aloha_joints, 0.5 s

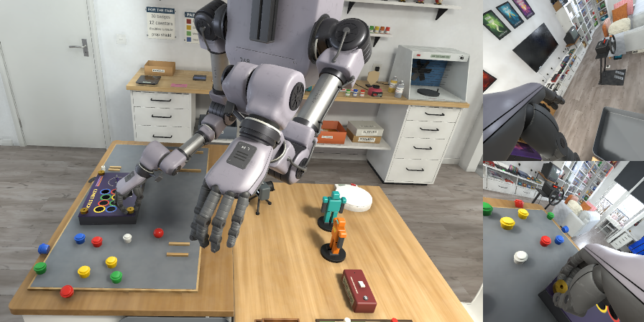R joints -20 2 94 -23 -44 45, 340 -333 951, -1 1 -100, 86 -51 -1, 17, tips 15 31 124, 22 64 125, 5 62 125, -12 43 55, -28 40 51. L joints 40 -3 105 -3 -108 -1, 589 255 1362, 0 0 -100, -100 0 0, 96, tips 15 12 123, 26 -105 124, 5 -106 125, -16 -106 122, -40 -102 103. Torso joints 747. Base. Camera 958 523 1723, -73 -48 -48, -58 81 7
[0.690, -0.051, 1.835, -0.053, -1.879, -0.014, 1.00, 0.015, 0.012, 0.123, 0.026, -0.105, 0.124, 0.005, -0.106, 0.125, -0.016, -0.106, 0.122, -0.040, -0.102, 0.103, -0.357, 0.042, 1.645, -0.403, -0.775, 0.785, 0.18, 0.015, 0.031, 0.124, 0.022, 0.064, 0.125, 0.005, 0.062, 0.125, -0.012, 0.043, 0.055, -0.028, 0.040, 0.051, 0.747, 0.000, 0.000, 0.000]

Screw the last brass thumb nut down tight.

[0.691, -0.052, 1.834, -0.054, -1.879, -0.014, 1.00, 0.015, 0.012, 0.123, 0.026, -0.105, 0.124, 0.005, -0.106, 0.125, -0.016, -0.106, 0.122, -0.040, -0.102, 0.103, -0.108, -0.104, 1.393, -0.760, -1.388, 1.805, 0.02, 0.019, 0.049, 0.118, 0.021, 0.054, 0.122, 0.005, 0.055, 0.122, -0.012, 0.043, 0.056, -0.027, 0.040, 0.051, 0.747, 0.000, 0.000, 0.000]
